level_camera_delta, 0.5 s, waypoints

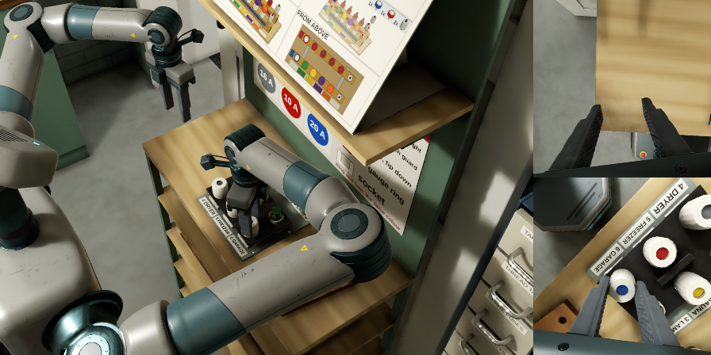R -45 1133 808, 0 100 0, 34 0 94, 36. L -237 1086 1129, 0 100 0, 71 0 -71, 56. Base. Camera 1202, -1 77 64, 100 1 0

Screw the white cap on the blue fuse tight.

R499498500500501500520 L500500500 B500500500
